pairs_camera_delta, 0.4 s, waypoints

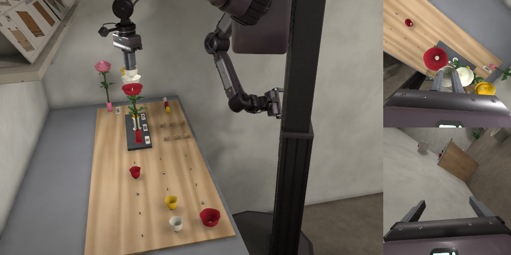R 456 -113 1624, 92 -4 39, 12 98 -17, 110. L -216 -208 1240, 4 89 46, -66 -32 68, 20. Base. Camera 1552, -4 -89 -46

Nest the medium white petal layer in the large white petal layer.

R: position x=+0 y=+0 z=+0 rotation rx=+0.0 ry=+0.1 rz=+0.4 | L: position x=-8 y=-22 z=+61 rotation rx=+0.4 ry=+0.3 rz=+0.1 grip=+1 | base forward=+0 left=+0 turn_left=+0.1
